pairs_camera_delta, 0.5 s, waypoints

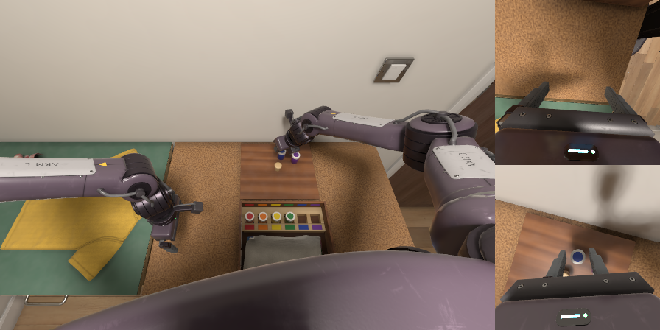R 141 -71 907, -15 16 98, 94 -29 19, 44. L -209 188 668, 0 54 84, 0 84 -54, 110. Base. Camera 800, 0 -54 -84

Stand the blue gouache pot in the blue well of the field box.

R: position x=+0 y=+17 z=+26 rotation rx=+0.0 ry=+0.3 rz=-0.4 | L: position x=+0 y=+0 z=+0 | base forward=+0 left=+0 turn_left=+0.0
